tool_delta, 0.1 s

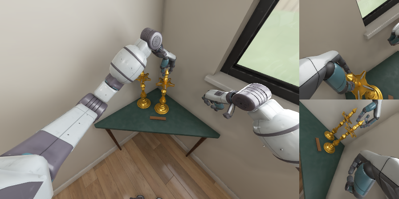R 375 507 403, 30 94 17, -49 0 87, 0, tips 24 45 133, 27 71 136, 9 55 93. L 114 403 608, 0 100 0, -81 0 -59, 15, tips 21 -32 154, 25 -81 155, 9 -55 87. Base. Head 6 48. Camera 804, 0 74 67, 100 0 0

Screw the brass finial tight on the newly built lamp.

R500500500t500500500i500500500m500500500 L500500500500500500485t498499499i502501499m500500499 E500500
